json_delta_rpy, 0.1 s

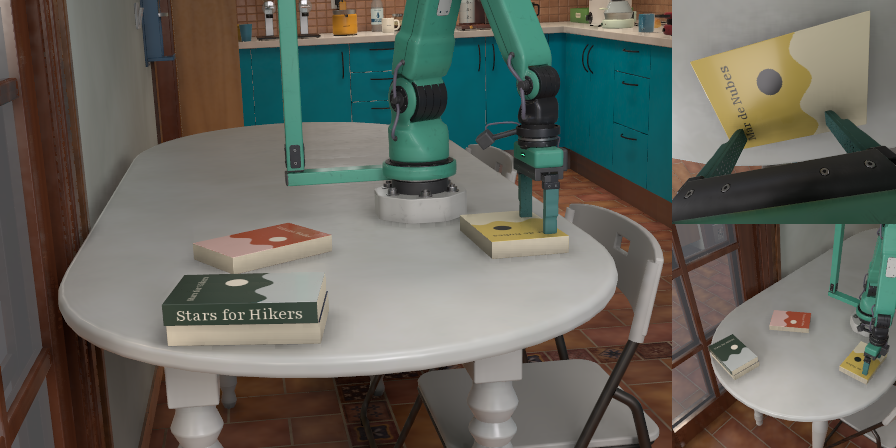R 254 148 40, 0 0 -100, -100 -3 0, 109. Camera 1761 -321 420, -97 9 -24, 10 99 -4

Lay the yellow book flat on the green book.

{"arm": {"position": {"x": 15.7, "y": -13.4, "z": 0.0}, "rotation": {"roll": 0.0, "pitch": 0.0, "yaw": 4.6}, "grip": 1.00}}
